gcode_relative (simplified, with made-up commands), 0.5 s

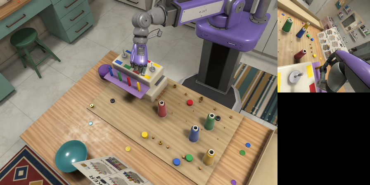R 619 -161 249, 13 -16 -98, 81 59 1, 3, tips 18 30 104, 18 65 105, 7 32 71, -8 29 64, -17 30 57. Base. Camera 1132 288 1037, -42 -40 -81, -56 82 -11

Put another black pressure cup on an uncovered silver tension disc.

G91 G1 X-55.8 Y-86.1 Z22.4 A0.2 B-0.1 C-3.4 S0.0
